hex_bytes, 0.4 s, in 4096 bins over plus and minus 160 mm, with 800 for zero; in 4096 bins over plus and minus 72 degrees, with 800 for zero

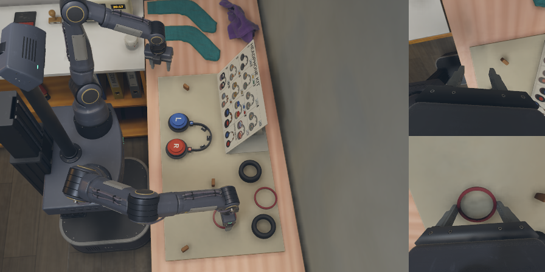R 94 1680 487, 0 100 0, -21 0 98, 91. L -173 1563 1108, 0 100 0, 98 0 -18, 58. Base. Camera 1706, 1 90 45, 100 -1 0

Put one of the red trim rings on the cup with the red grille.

8448846C58067F88004398008008008008008007A1800800800
